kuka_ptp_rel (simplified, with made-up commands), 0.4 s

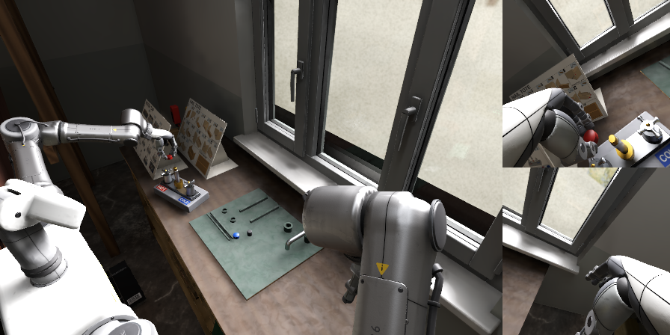R joints 85 109 -45 102 -89 98 -137, 454 -481 1224, 0 1 -100, 88 -48 0, 104, tips 9 -10 133, 25 112 135, 7 113 135, -11 113 131. L joints 105 104 -111 117 77 -46 46, 590 509 1001, 0 0 -100, -100 -8 0, 18, tips 16 -33 134, 26 -67 136, 7 -67 135, -11 -47 60. Torso joints 620. Base. Camera 101 -566 1690, 55 61 -57, 71 -70 -5

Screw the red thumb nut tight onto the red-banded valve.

R: PTP_REL {A1 -0.05, A2 0.09, A3 -0.04, A4 0.00, A5 0.05, A6 -0.11, A7 -0.05}
L: PTP_REL {A1 -7.73, A2 0.68, A3 -2.44, A4 -2.44, A5 -8.30, A6 6.31, A7 7.78}
L: GRIP(3.0)
L: SET_thumb({thumb_x 0.0, thumb_y 0.7, thumb_z 0.1})
